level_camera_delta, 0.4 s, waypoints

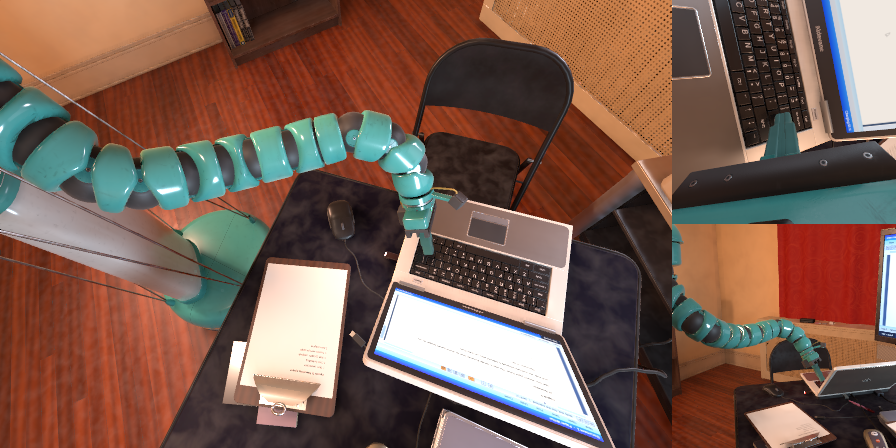R 126 711 258, 22 82 -52, -31 -45 -84, 0. Camera 1483, -11 90 42, 99 12 0

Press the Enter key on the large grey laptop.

R491423509499501501540
